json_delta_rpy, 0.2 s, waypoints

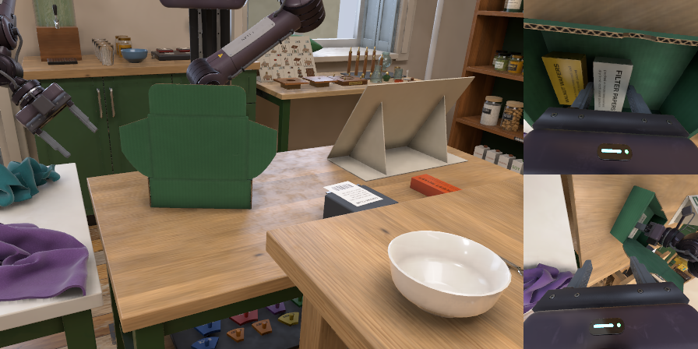R 491 -239 169, 5 71 -71, -56 61 56, 70. L 417 19 24, 17 1 -98, -2 100 0, 61. Base. Camera 1432 162 484, -92 1 -38, 0 100 3

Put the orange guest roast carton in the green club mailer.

{"right": {"rotation": {"roll": -0.1, "pitch": 0.0, "yaw": 0.0}}, "left": {"position": {"x": -0.1, "y": -0.2, "z": 25.7}, "rotation": {"roll": -0.1, "pitch": -0.1, "yaw": 0.0}}}
